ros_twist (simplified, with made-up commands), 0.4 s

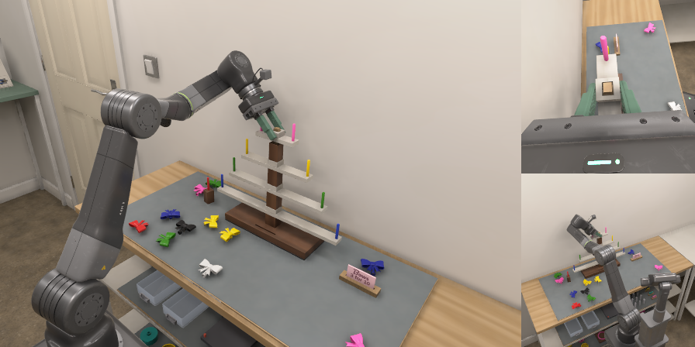R 665 -101 352, 1 -69 -72, -100 -1 0, 34. Base. Camera -161 -703 773, 69 55 -48, 63 -78 2

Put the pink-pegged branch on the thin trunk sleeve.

twist: {linear: {x: -0.001, y: 0.000, z: -0.022}, angular: {x: 0.00, y: 0.00, z: 0.00}}
gripper: {position: 0.026}
cmd_vel: {linear: {x: 0.000, y: 0.000}, angular: {z: 0.000}}
